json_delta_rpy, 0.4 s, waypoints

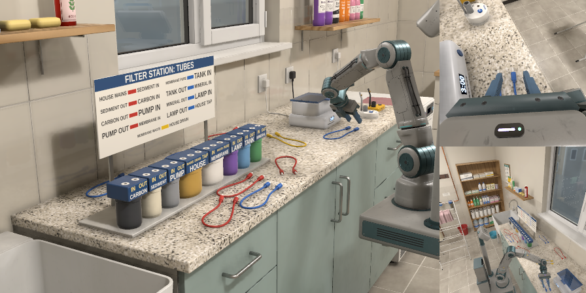R 467 -303 954, -12 -70 -70, -99 16 1, 45. Base. Camera -689 1969 1523, 62 -74 -26, -77 -64 -2

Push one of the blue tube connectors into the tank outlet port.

{"arm": {"position": {"x": -1.6, "y": -5.4, "z": -34.9}, "rotation": {"roll": -5.9, "pitch": 0.6, "yaw": 1.7}, "grip": 0.22}}
